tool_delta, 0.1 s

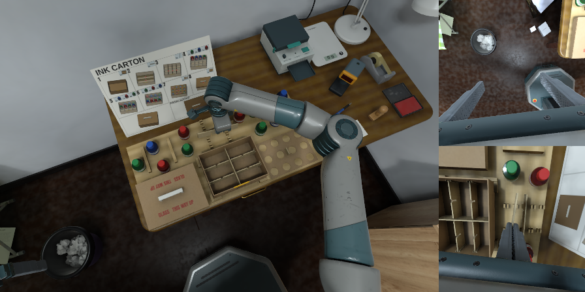R 3 874 366, 0 100 0, -28 0 96, 2. L -490 694 -106, 0 100 0, 88 0 48, 128. Base. Camera 993, 1 95 32, 100 -1 0

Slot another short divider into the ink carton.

R505482480501500522498 L500500500 B500500500
